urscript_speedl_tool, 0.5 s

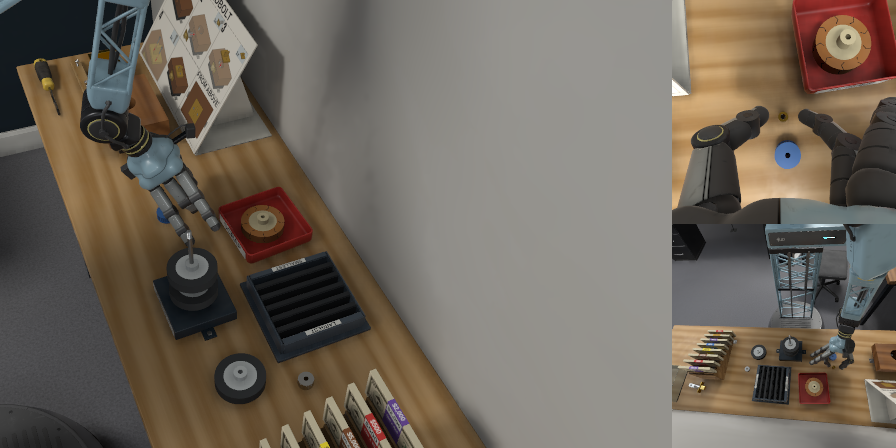R -197 1095 1066, 49 85 17, 32 0 -95, 40, tips 0 -33 176, 30 122 160, 0 30 178, -30 123 159. Camera 1944, 7 74 67, 100 -9 0

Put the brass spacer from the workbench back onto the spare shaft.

speedl(in_tool([-0.021, -0.001, 0.035, 0.01, 0.00, -0.02]), a=5)
rq_move(214)
set_thumb([0.000, 0.015, 0.000])
set_index([0.000, 0.000, 0.000])
set_middle([0.000, -0.018, 0.000])
set_ring([0.000, 0.000, 0.000])
